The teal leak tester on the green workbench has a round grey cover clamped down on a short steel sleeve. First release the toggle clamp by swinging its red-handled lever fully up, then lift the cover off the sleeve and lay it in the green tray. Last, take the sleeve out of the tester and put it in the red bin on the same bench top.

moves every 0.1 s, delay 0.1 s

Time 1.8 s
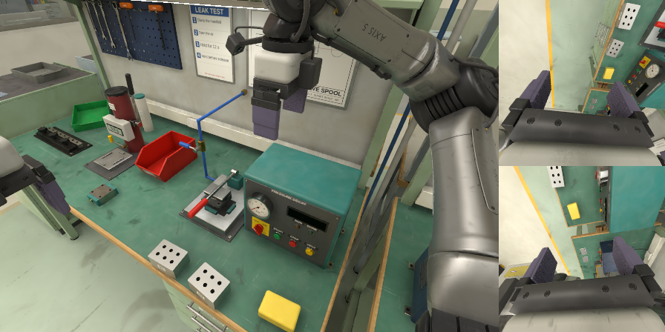C538 R514547342500600500552500585094e586539347 L433557292500600500552500586094e432525211

hold
B503500496
B512500487
B524500474
B537501461
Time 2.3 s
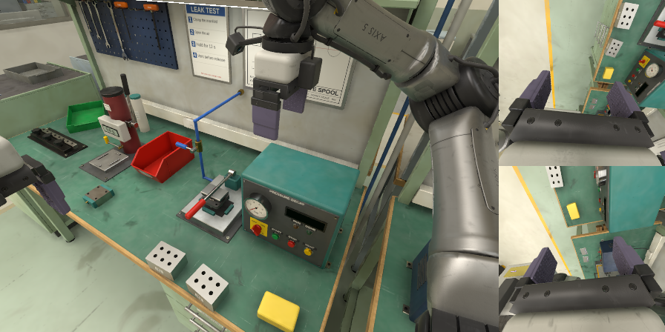C538 R514547341500600500552500585094e585539347 L433557292500600500552500586094e431525212

B548502450
B556503441
B562506434
B565510430
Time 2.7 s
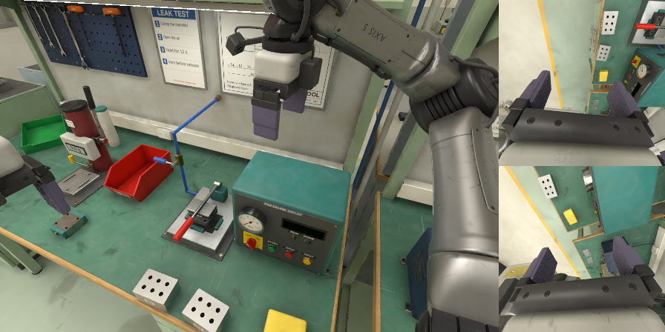C538 R514547342500600500552500585094e586539346 L433557292500600500552500586094e432525211

B565514430
B563517431
B557518436
B550518443
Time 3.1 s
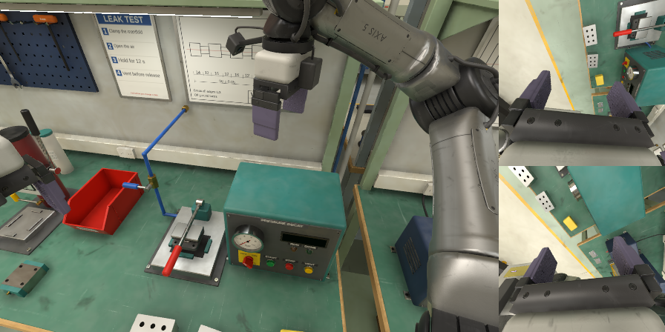C538 R514547342500600500552500585094e586539346 L433557292500600500552500586094e432525212

B540517453
B530514463
B520510476
B509505489
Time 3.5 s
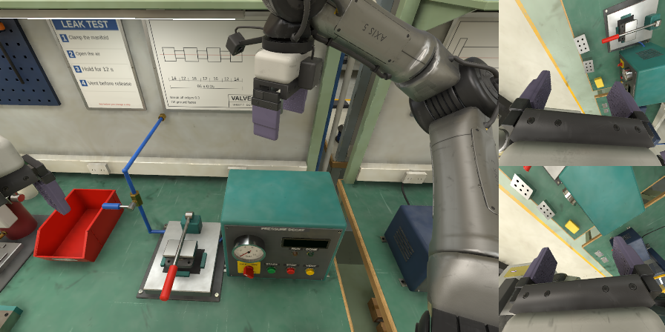C538 R514547342500600500552500585094e586539346 L433556292500600500552500586094e432525211

hold
hold
hold
hold
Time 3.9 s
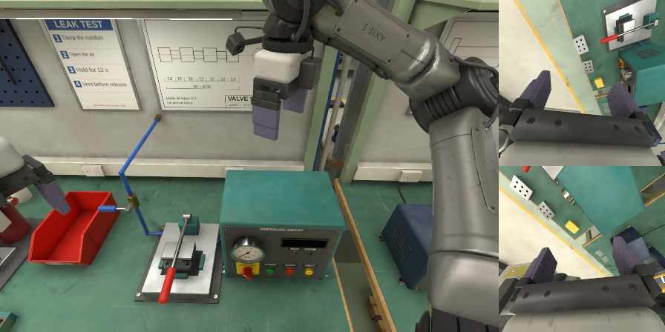C538 R514547342500600500552500585094e586539346 L433557292500600500552500586094e432525211

hold
hold
R490515496502505501460e495506504
R479530491504510502460e491508506
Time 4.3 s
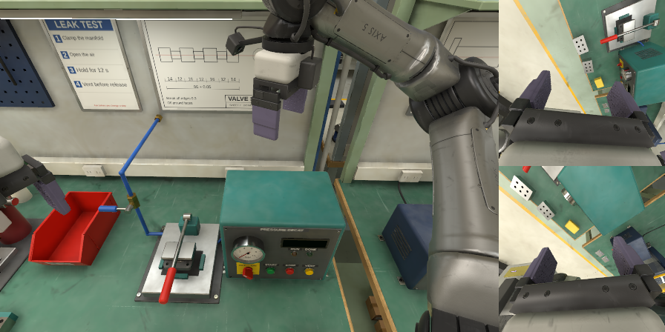C538 R512549341499600501554500584094e585540347 L433557292500600500552500586094e432525211

R471541488506512503460e488505506
R469543487507513504500e486499504
R468545488507514505500e483496503
R467546487507515505466
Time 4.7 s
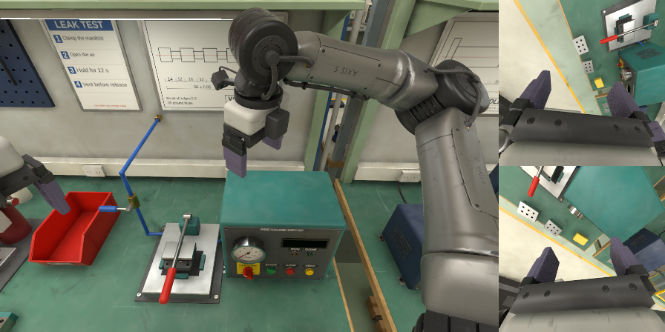C538 R500567336496599511569495572077e579540349 L433557292500600500552500586094e432525211

R467546487507515504500
R468546487507515504500
R468546487507515505500
R468546486507514505500e456501504
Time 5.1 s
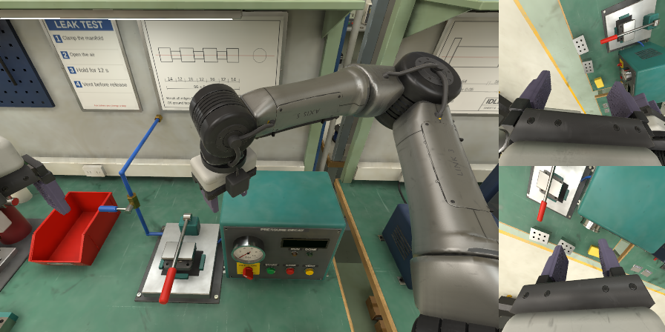C538 R486586331494597523584492554052e565537350 L433557292500600500552500586094e432525211

R467545486506514504500e450502502
R467545487506515504500e446501498
R468545487507515505500e443502494
R469546487507514505500e441507491
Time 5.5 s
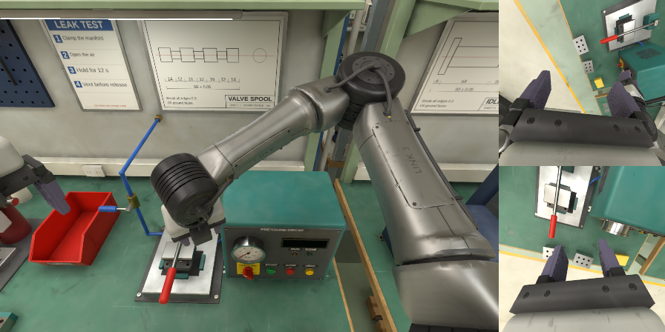C538 R473605325495594533594493534052e542538350 L433557292500600500552500586094e432525211

R468546486507514504500
R467546487507515504500
R468546487507515504500
R469545487507514504500
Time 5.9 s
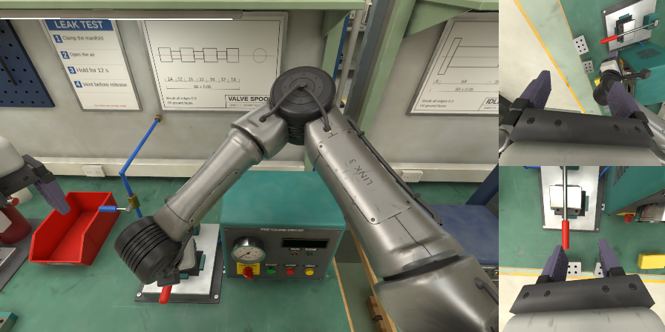C538 R459625319498590543599496513052e517545344 L433557292500600500552500586094e432525211

R472540488507513504500
R476534490506511504500
R485520494e477512487
R495507498501502501500
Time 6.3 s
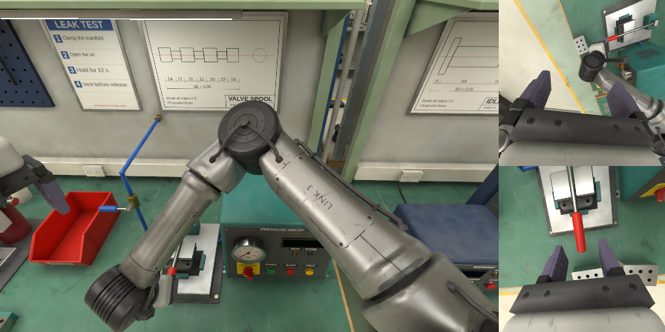C538 R450639315501587550600500498052e501554337 L433557292500600500552500586094e432525212

hold
hold
R499516507506500500500e496521502
R499532513511500500500e492540502
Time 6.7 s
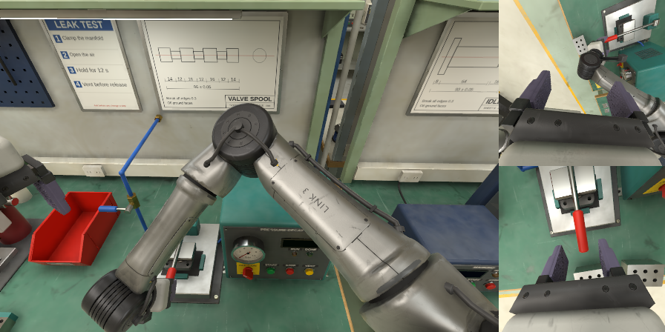C538 R450641316501585553600500497052e500557337 L433557292500600500552500586094e432525211

R500535513512500500500e494541502
R500527511510500500460
R500521509506500500460
R499517507502500500460
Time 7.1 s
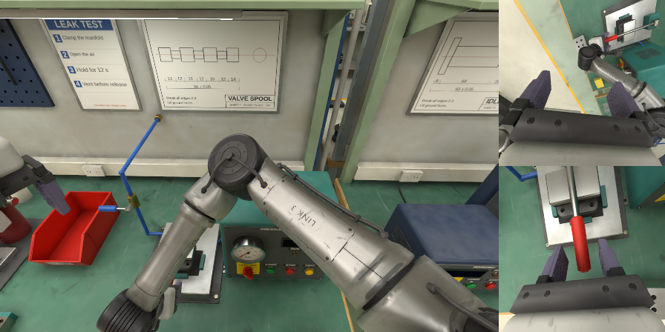C538 R450653321502577564600500497052e497569337 L433556292500600500552500586094e432525211

R500511504
R500505501500500500460
R500500500500500500463
hold
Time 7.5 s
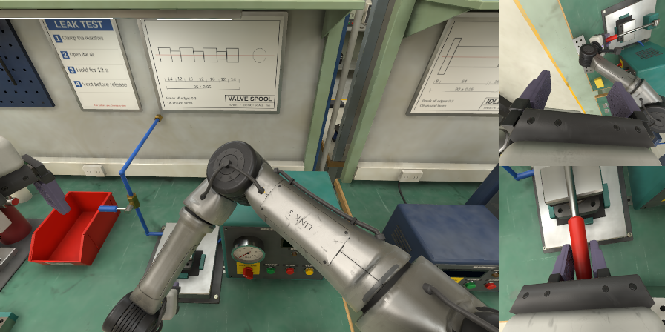C538 R450656322502577564600500497022e497571336 L433557292500600500552500586094e432525211

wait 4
R499498500
hold
hold
hold
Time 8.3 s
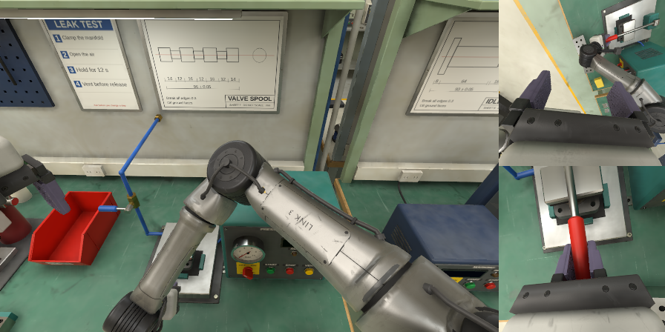C538 R450656322502577564600500497022e497571337 L433557292500600500552500586094e432525211

R499491500499500500500
R499482501498500500500
R499469503497500500500
R499459507497500500500
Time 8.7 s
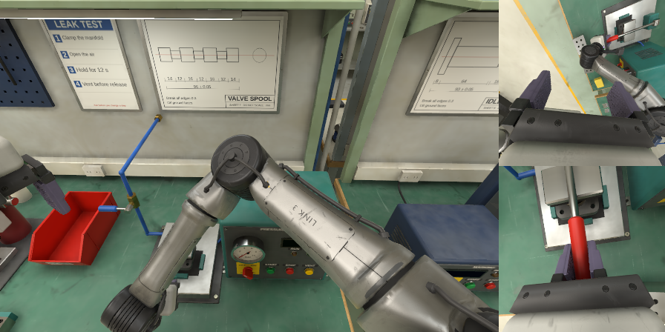C538 R450649322502581559600500497022e501567339 L433557292500600500552500586094e432525212

R499451512497500500500
R499447517497500500500
R499447523496500500500
R500449529496500500500
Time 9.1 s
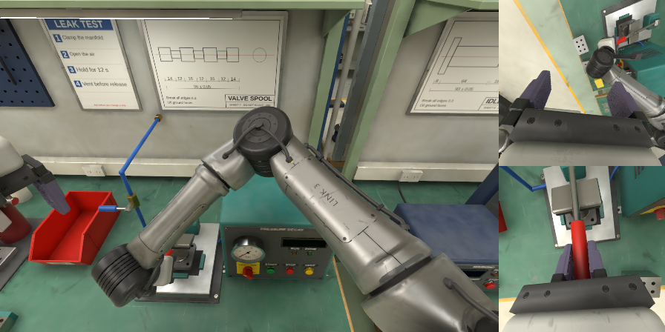C538 R450629328501586550600500497022e512555345 L433557292500600500552500586094e432525212

R500452534497500500500
R500456538497501501500
R500460542496501500500e525485506
R500463546496500500500e523488505
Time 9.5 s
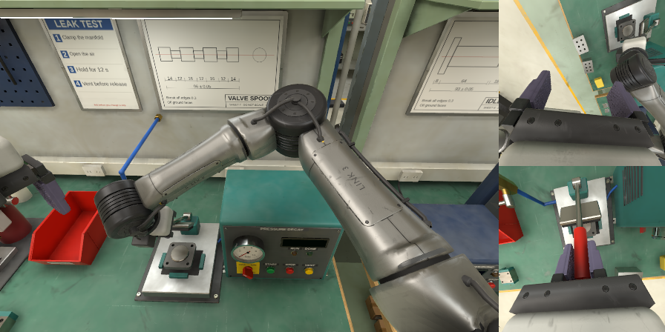C538 R450611342501591541600500497022e524549349 L433557292500600500552500586094e432525212

R500468549496500500500e519494505
R500474551496500500500e515497504
R501479552496501500500
R501484551496501500500
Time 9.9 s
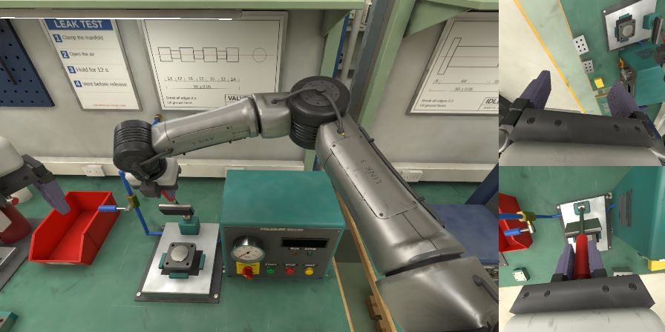C538 R451600362500595531600500498022e531547351 L433557292500600500552500586094e432525212

R501490547497501500500
R501494541498500500500
R500497531
R500499522501500500500
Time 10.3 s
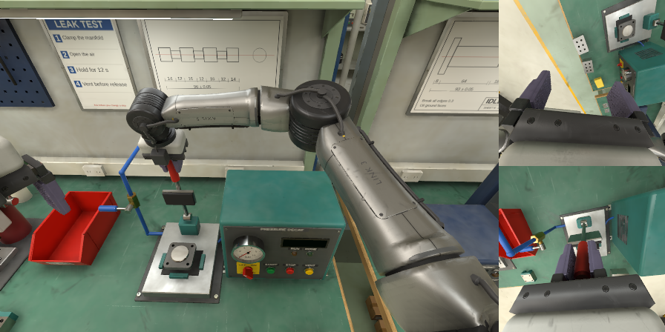C538 R451597378501597524600500497022e531550351 L433557292500600500552500586094e432525212

R500500515
R500500510
R500500506502500500500
hold
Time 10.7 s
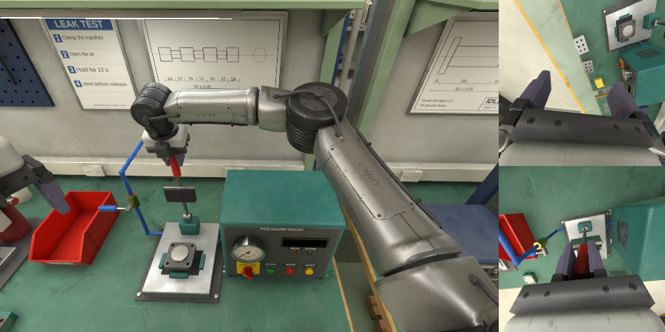C538 R451597381501597525600500497022e530550351 L433557292500600500552500586094e432525212

hold
R500500505501500500524
hold
hold
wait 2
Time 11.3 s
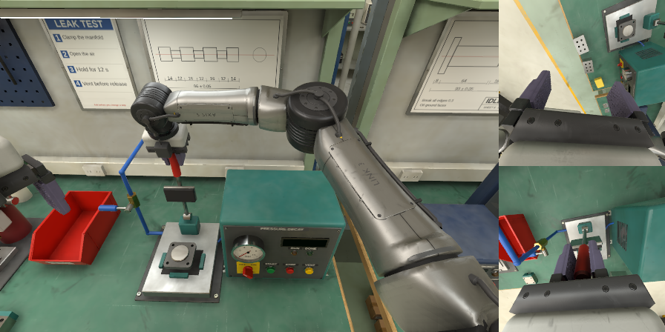C538 R451597382501597526600500497033e530550351 L433556292500600500552500586094e432525211

hold
hold
hold
R499500497500500500540
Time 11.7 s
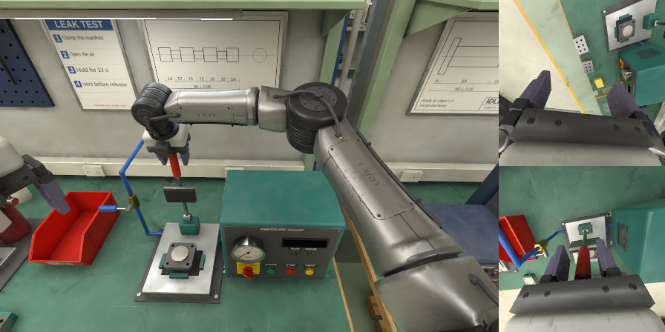C538 R451597382501597526600500497046e530550351 L433557292500600500552500586094e432525211

R499502483498500500540
R499505467496500500540
R499508456495500500540
R499513452495500500536e502498500
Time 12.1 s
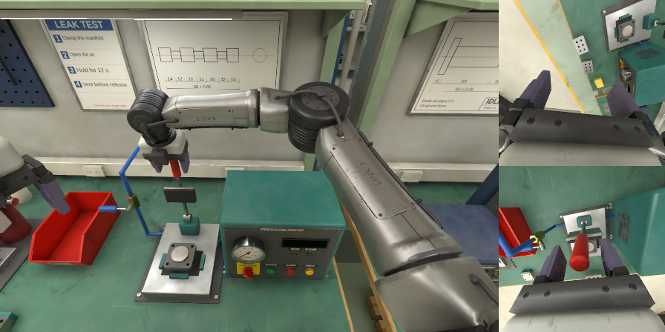C538 R451599370500598522600500497067e532550351 L433556292500600500552500586094e432525211

R499523455494500500500
R499532462494500500500
R500542472493500500500
R499547482493500500500
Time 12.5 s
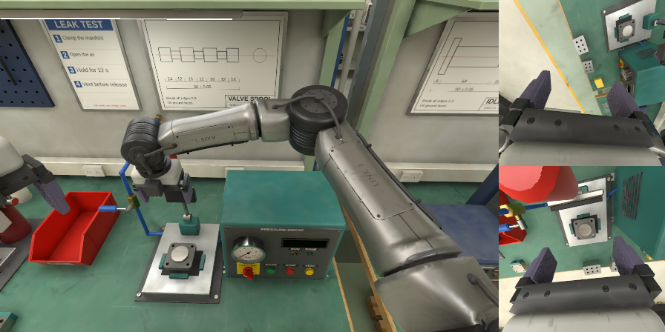C538 R450612354500599514600500497094e531554352 L433556292500600500552500586094e432525211

R500551490493500500500
R500552493494500500500e495523502
R500552493495500500500e494523501
R499550493495500501500e493523500
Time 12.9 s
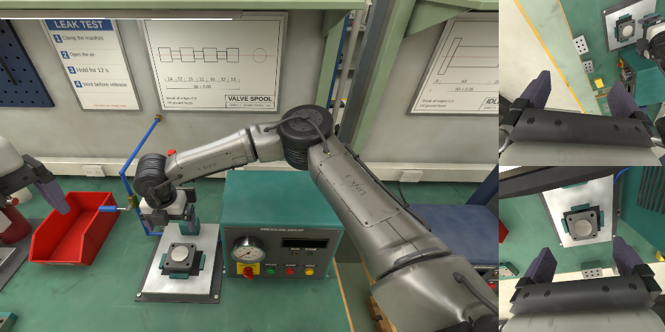C538 R450634350501600505600499497094e528564353 L433557292500600500552500586094e432525211

R500545493496500501500
R500537495497500500500
R500522497498500500500
hold
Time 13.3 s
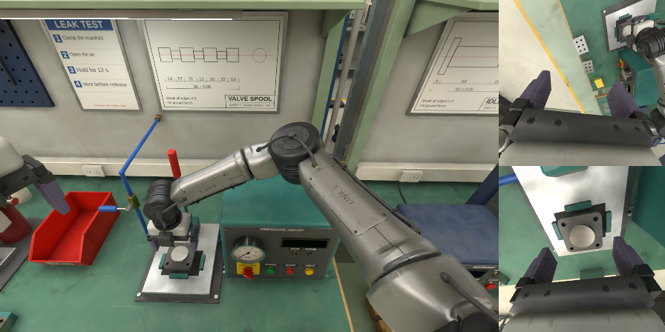C538 R450649348500600500600500497094e525572353 L433557292500600500552500586094e432525211

hold
hold
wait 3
R501501500
hold
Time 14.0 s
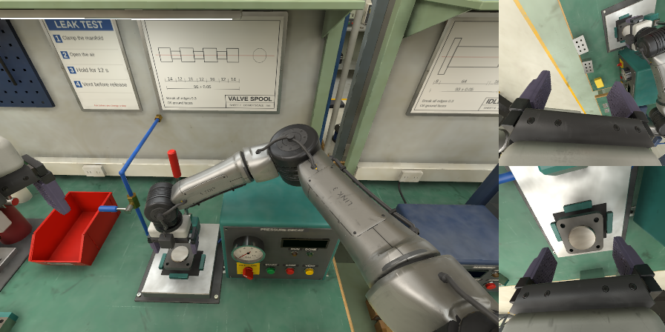C538 R450649348500600500600500497094e526572353 L433557292500600500552500586094e432525211

hold
hold
R499515500
R499529500500501500500
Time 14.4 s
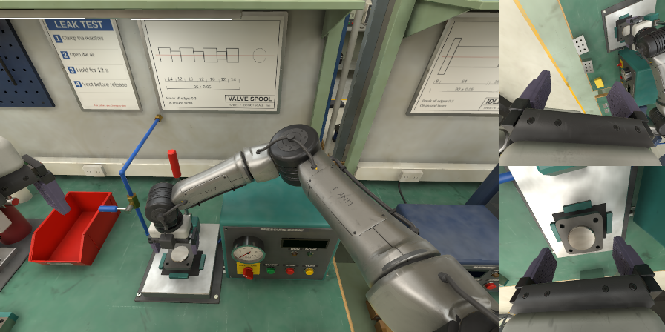C538 R450650348500600500600500497094e525573352 L433557292500600500552500586094e432525211

R500530499
R500521499500500500460
R500511501500500500460
R500505501500500500460
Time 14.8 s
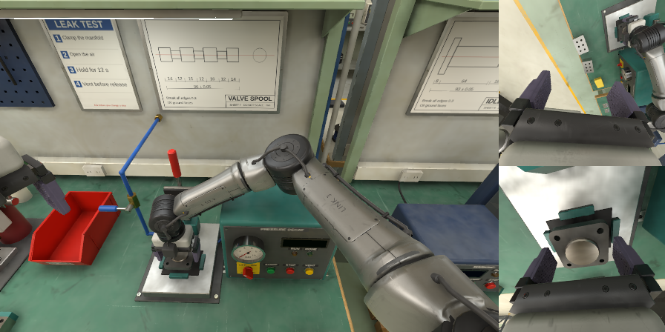C538 R450661348500600500600500497094e523579352 L433557292500600500552500586094e432525211

hold
R500500500500500500460
R500500500500500500460
R500500500500500501490
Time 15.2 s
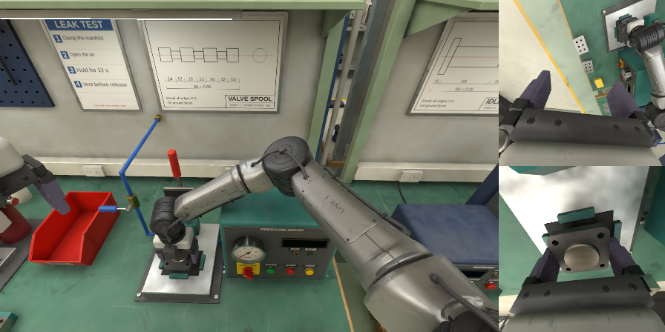C538 R450662348500600500600500497080e523579351 L433557292500600500552500586094e432525211

R500500500500500501490
R500500500500500500490
hold
hold
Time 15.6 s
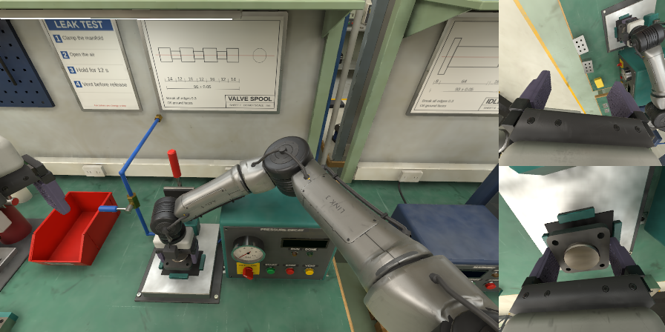C538 R450662348500600500600500497080e523579352 L433557292500600500552500586094e432525211

hold
hold
R499482499
R499465496500499500500
R495456485500496501500e503474501
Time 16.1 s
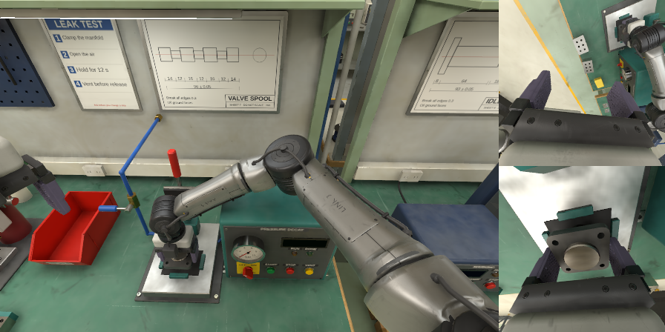C538 R450655347500600500600500497080e524576352 L433557292500600500552500586094e432525212

R493458472500493500500
R491463458500490500500
R491470454500489500500
R492475456500489500500
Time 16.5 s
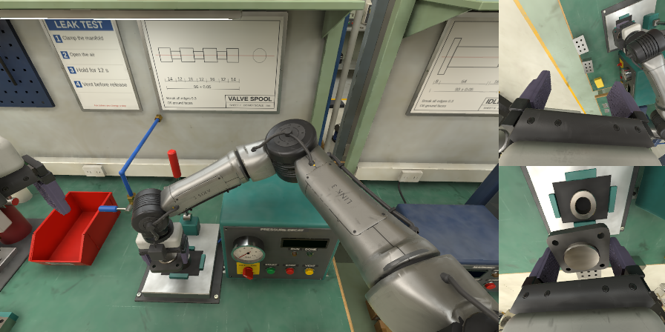C538 R447641332500600500600500510080e522567351 L433557292500600500552500586094e432525212

R493478462500490500500
R495485477
R498493492500498500500
hold
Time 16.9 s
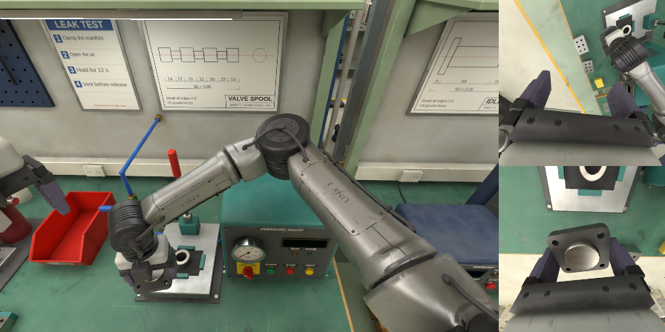C538 R446636321500600500598500519080e518564349 L433557292500600500552500586094e432525212

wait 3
R499498501
hold
hold
R499497501
hold
hold
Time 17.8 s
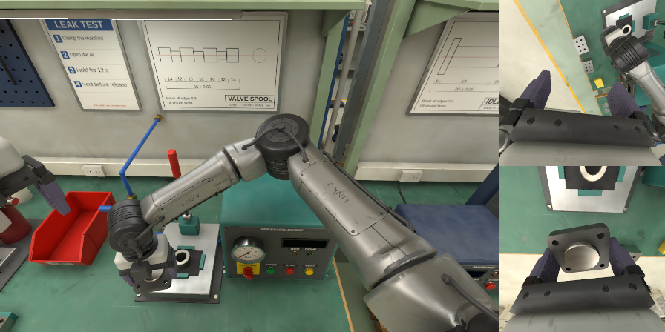C538 R445636322500600500598500519080e518565349 L433557292500600500552500586094e432525211

hold
B503502500
B507504500
B511506499
B514508498
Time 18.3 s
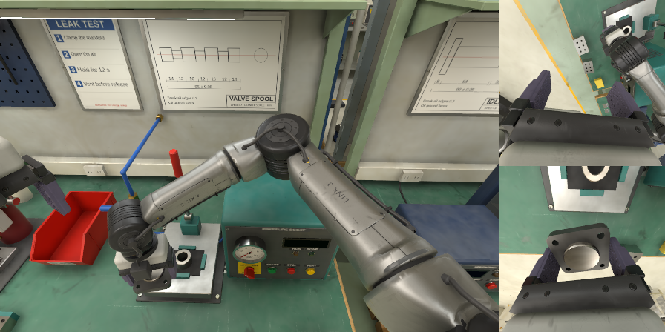C538 R445636322500600500598500519080e518565349 L433557292500600500552500586094e432525211

B518510498
B521512498
B525515498
B528517497
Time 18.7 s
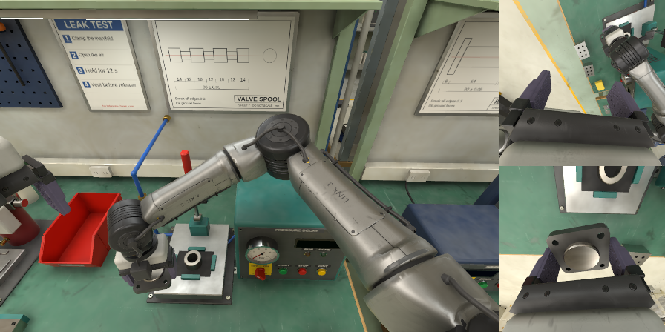C538 R445636322500600500598500519080e518565349 L433557292500600500552500586094e431525211

B532518497
B535520497
B537522496
B540524496
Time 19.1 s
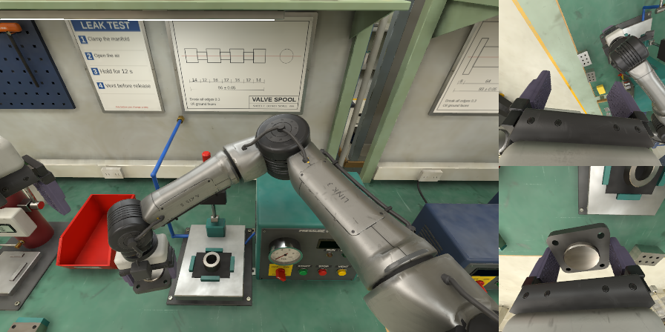C538 R445636322500600500598500519080e518565349 L433557292500600500552500586094e432525211

B544526496
B546528496
B548530495
B551531495
